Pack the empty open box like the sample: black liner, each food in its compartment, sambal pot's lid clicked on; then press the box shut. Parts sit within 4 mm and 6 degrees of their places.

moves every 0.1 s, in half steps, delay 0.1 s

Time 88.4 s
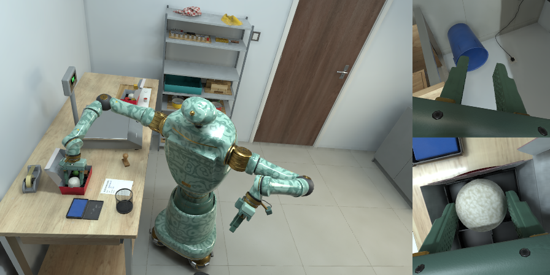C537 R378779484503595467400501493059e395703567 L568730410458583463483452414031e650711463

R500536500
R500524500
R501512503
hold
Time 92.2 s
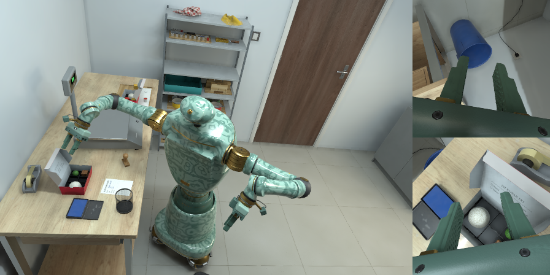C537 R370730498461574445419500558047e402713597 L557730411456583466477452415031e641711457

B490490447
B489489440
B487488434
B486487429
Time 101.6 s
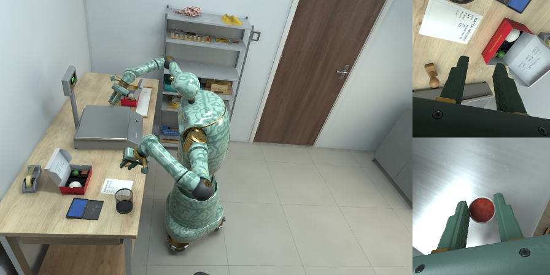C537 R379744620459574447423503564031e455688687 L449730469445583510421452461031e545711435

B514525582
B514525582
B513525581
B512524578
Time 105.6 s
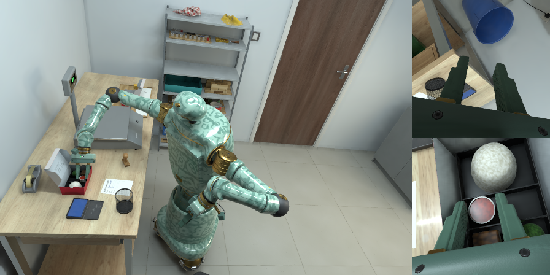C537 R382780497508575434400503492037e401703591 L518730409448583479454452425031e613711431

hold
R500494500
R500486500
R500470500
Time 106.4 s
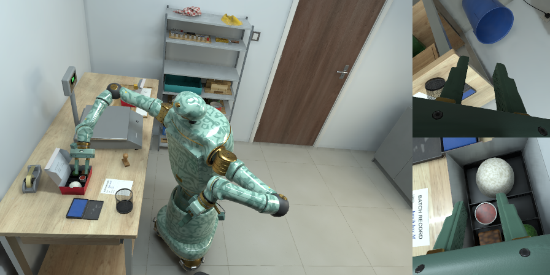C537 R381768497506576435400503494037e403695593 L518730409448583479454452425031e613711431

R488452526515516511500
R484452539521520515500
R480454550522522517500
R477458560522522517500
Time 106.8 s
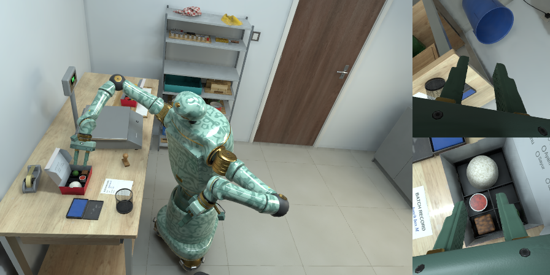C537 R378758504490583445400493507037e409679593 L518730409448583479454452425031e613711431

R473464571522524517500e542430507
R471468581524524518503e543438511
R469474591524524518500e539456523
R469482593522522515500e532470525
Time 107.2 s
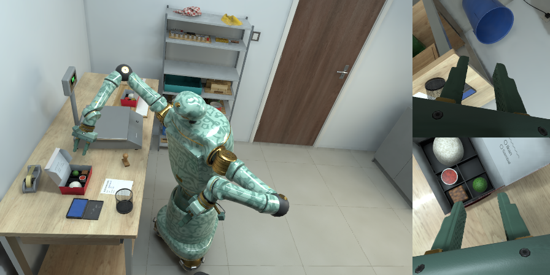C537 R372751520472588462405478521040e418667597 L518730409448583479454452425031e613711431

R471488587522522515500e524480524
R474490578522522517500e517490520
R475492572522522517500e510500522
R481496553517516512500e503504516
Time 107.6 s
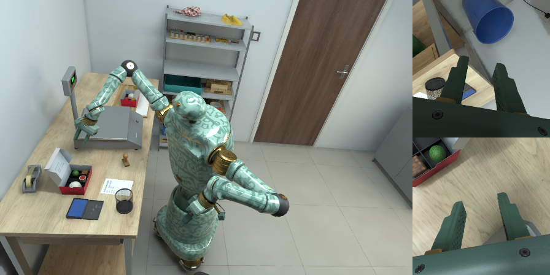C537 R367749537457588480412464532040e422665602 L518730409448583479454452425031e613711431

R492498527509508505500
hold
hold
R500500500
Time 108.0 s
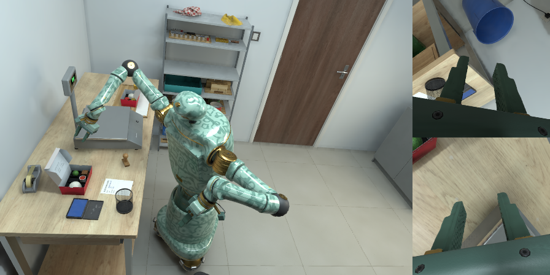C537 R366749540454588485414461533040e422665603 L518730409448583479454452425031e613711431

hold
hold
B499497496
B497491490
B494483482
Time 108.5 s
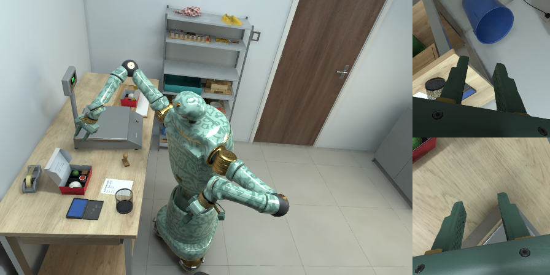C537 R365749542454588486414461534040e422665606 L517731410448583480453452425031e611711431

B492476475
B489470468
B487465461
B485460456
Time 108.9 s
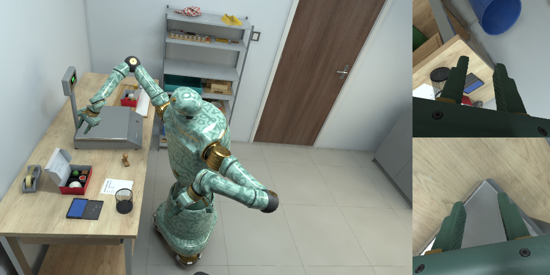C537 R361749566453588490417461541040e422665628 L501730422446583484448452429031e596711437

B483455451
B482452447
B481449444
B480447442
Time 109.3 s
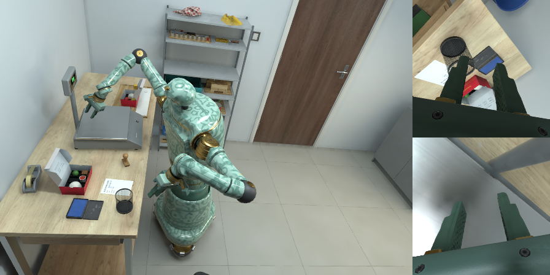C537 R358749611452588496424461552040e428665664 L476730448445583492438452438031e570711449

B479446441
B479447441
B479448442
B480449444
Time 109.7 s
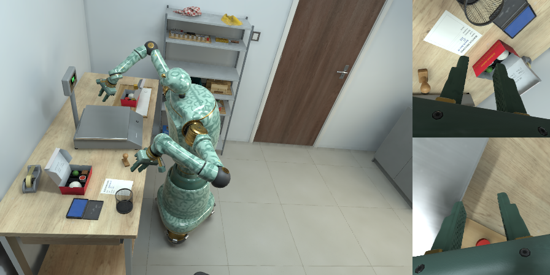C537 R363749664452588504434461565040e441665704 L451730483444583502428452449031e545711468

B482452447
B484455451
B485460456
B487465462
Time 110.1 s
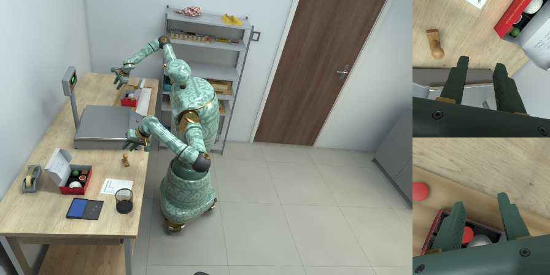C537 R375749709454588511445461574040e458665736 L435730517445583510421452461031e525711487

B489471468
B492476475
B494483482
B497490489
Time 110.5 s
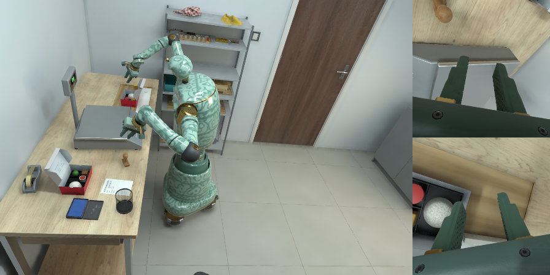C537 R385749734455588515451461578040e468665751 L428730538446583515418452468031e517711498

hold
hold
hold
hold
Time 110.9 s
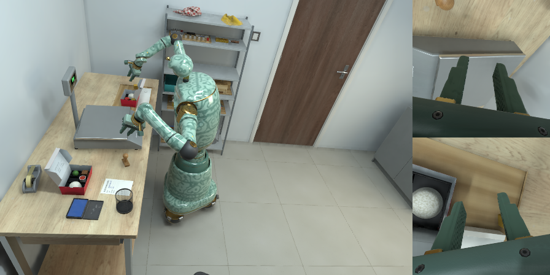C537 R386749737455588516452461579040e469665753 L427730540446583516418452469031e516711499

hold
R506516527492504493500
R512534554486510485500
R517548574479514481500
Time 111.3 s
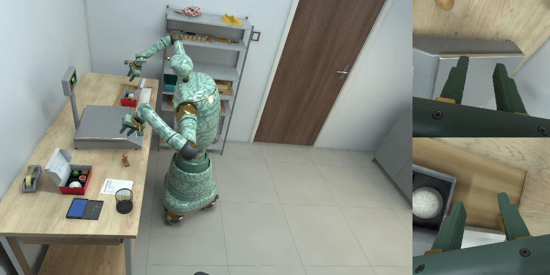C537 R387751741458590514453465581040e470668756 L427730540446583516418452469031e516711499

R519552581477516478500
R518552583476516476500
R519550581478516476500
R517546572481514481500
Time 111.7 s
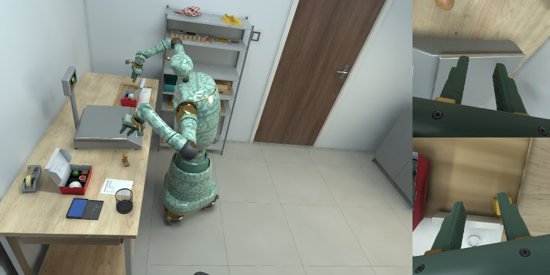C537 R391762757475597502459487590040e470681763 L427730540446583516418452469031e516711499

R513538560484510484500
R508520536490506491500
hold
hold
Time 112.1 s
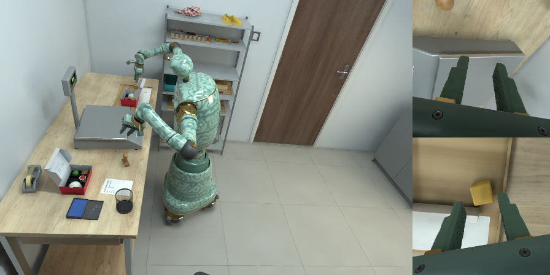C537 R393769768484598493464501593040e469687765 L427730540446583516418452469031e516711499

hold
hold
hold
hold
R498500499
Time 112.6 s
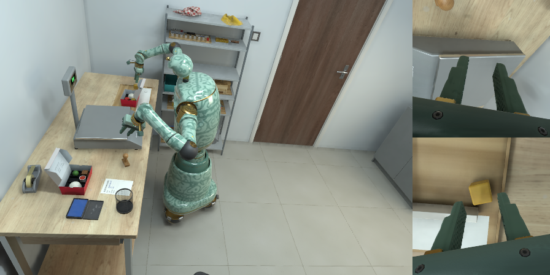C537 R393769768484598494464500593040e469686765 L427730540446583516418452469031e516711499

hold
hold
hold
R501520498
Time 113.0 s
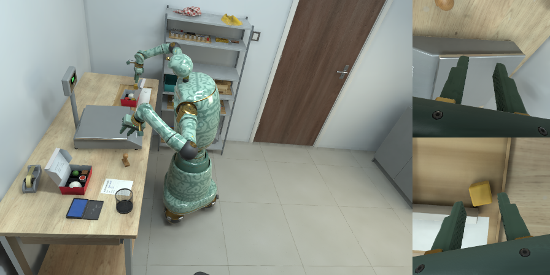C537 R393769768484598494464500593040e468686765 L427730540446583516418452469031e516711499

R499542496
R499552497
R499544497
R500526500
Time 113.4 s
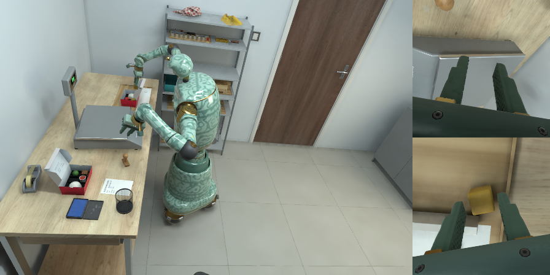C537 R393778767484599494464500593040e465690765 L427730540446583515418452469031e516711499

hold
R500498500
hold
R500498500500500500488
hold
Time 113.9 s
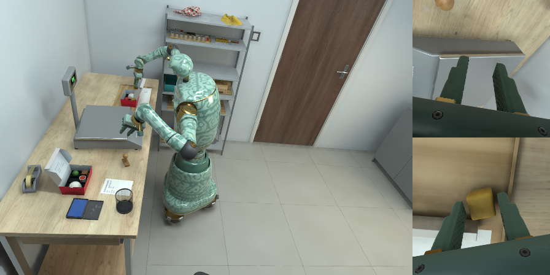C537 R392779767484598494464500593040e465691765 L427730540446583516418452469031e516711499

hold
hold
hold
hold
R504474501
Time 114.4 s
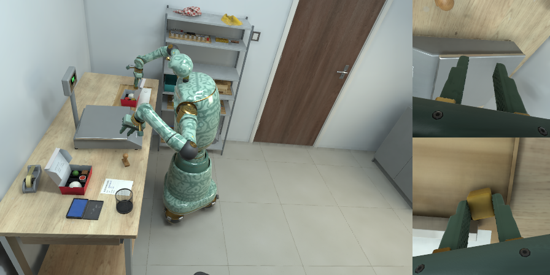C537 R392779767484598494464500593028e465691765 L427730540446583516418452469031e516711499

R504452499
R503444490502500501500
R498452479505498504500
R489450461508494509500
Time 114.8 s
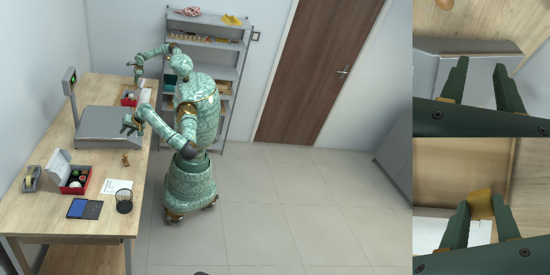C537 R393769765482598495464498593028e468685765 L427730540446583516418452469031e516711499

R484444443509490511500
R483438426512488514500
R486438418516486517500
R494442412517486520500e510448474
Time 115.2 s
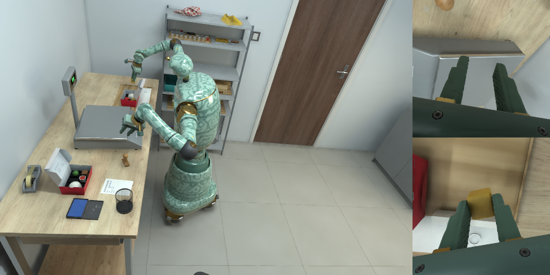C537 R389757751472596502457485589028e469675760 L427730540446583515418452469031e516711499

R503446409517484520500e513448471
R512448407516482522500
R518452409516482522500
R519458420515484519500e513466477
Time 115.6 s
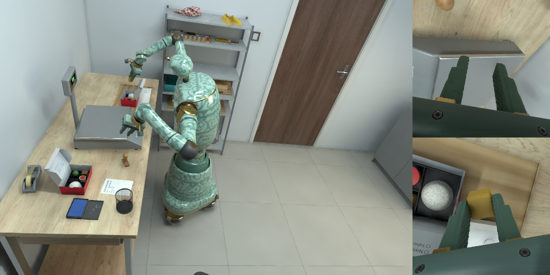C537 R391746732457590510450467580028e473663753 L427730540446583515418452469031e516711499

R515466438514488517500e508482488
R509482465
R504494489501498503500
hold
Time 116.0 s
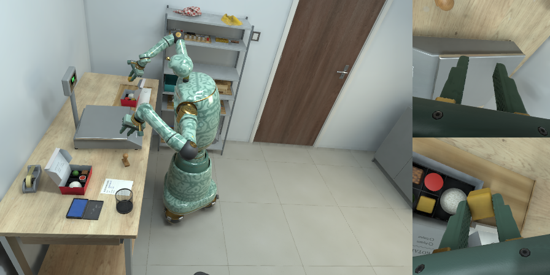C537 R393742723449585513449458575028e474661751 L427730540446583516418452469031e516711499

hold
hold
hold
B502504505
B504510514
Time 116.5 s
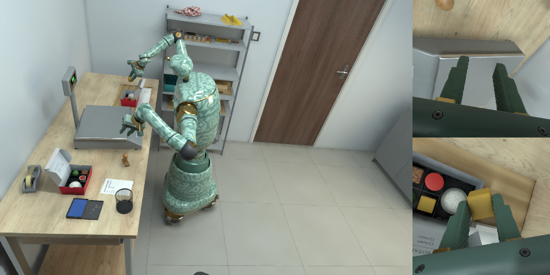C537 R393742723450585513449458575028e473661751 L427730540446583515418452469031e516711498

R499498496 B507518526
B510526537
B514534547
B516541556
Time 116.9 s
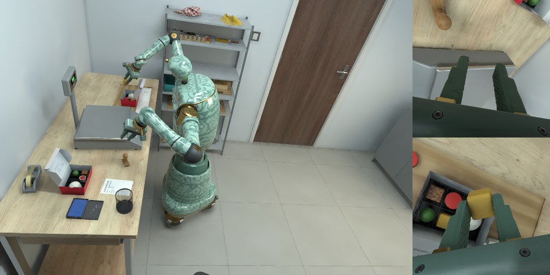C537 R383742703449585508443459571028e459661734 L433730523445583511421452462031e527711487

B517547564
B518552571
B520555576
B521557580
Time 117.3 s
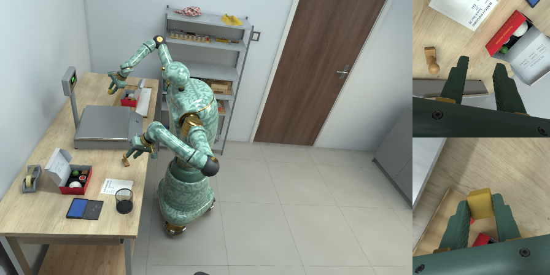C537 R369742652448585498430459558028e437661696 L453730486444583500429452448031e553711468

B521559581
B521560582
B521559580
B520556578
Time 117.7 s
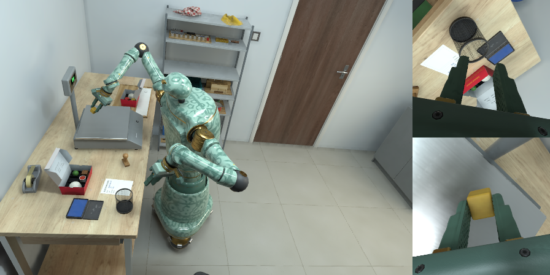C537 R365742589450585486418458540028e420661647 L485730447445583487444452432031e587711453

B519553573
B517548566
B516543558
B514536550
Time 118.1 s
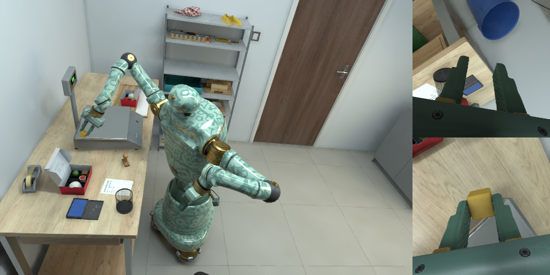C537 R374742534454585477412458522028e416661604 L521731419449583476459452422031e618711447

B511529540
B508521530
B505513518
hold
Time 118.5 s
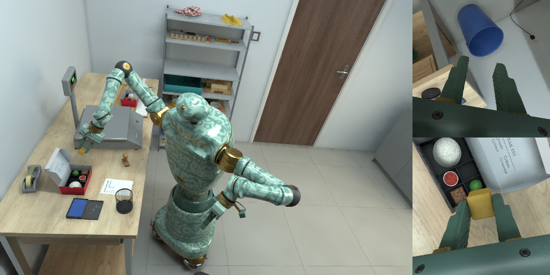C537 R384742506456585472410458513028e417661584 L542730408452583471468452418031e633711446

hold
hold
hold
hold
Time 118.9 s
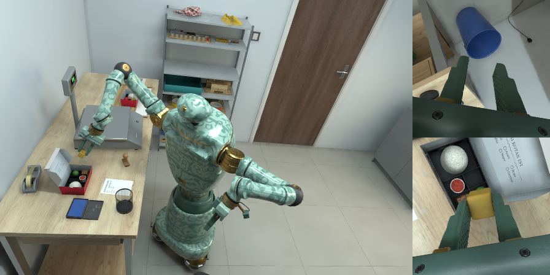C537 R384742505457585471410458512028e417661584 L543730408452583470468452418031e633711446

hold
hold
R488518492503496490500
R476536484508490482500
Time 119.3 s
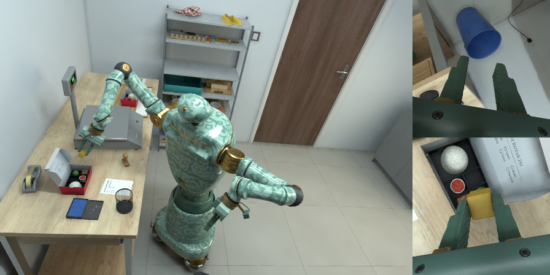C537 R384742505457586471410459512028e416662583 L543730408452583470468452418031e633711446

R465548479510488474500
R465548479511488472500
R465548477510488474500
R465548477510488474500
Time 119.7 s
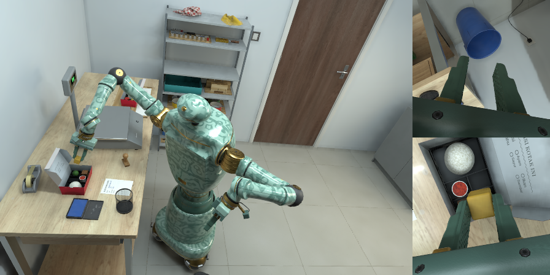C537 R377752501476594476403476502028e408670575 L543730408452583470468452418031e633711446

R467546479510488476500
R472538483508488480500
R484520491505492489500
R495506496501498496500
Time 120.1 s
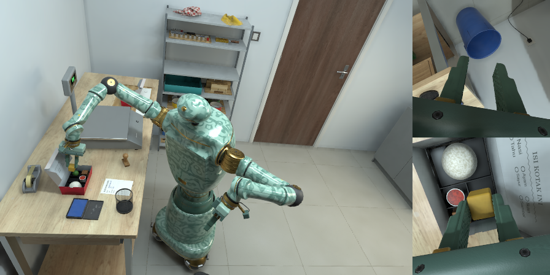C537 R370761496494598481401493493028e403678566 L543730408452583470468452418031e633711446

hold
hold
R501520504
R503542505497500501500
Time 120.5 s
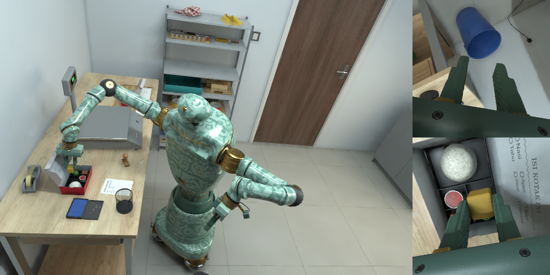C537 R370762496495598481401493493028e402679565 L543730408452583470468452418031e633711446

R503556505
R501556503
R502552501
R500544500
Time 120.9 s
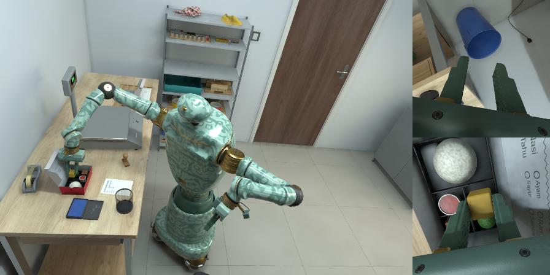C537 R370773497494598481401493493028e400684564 L543730408452583470468452418031e633711446

R500534500
R500524500
R502512501
hold
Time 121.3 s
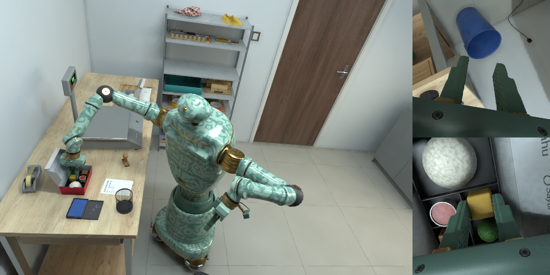C537 R370780497494598481401493493028e399687562 L543730408452583470468452418031e633711446

hold
R499500502
R499500502500500500508
hold
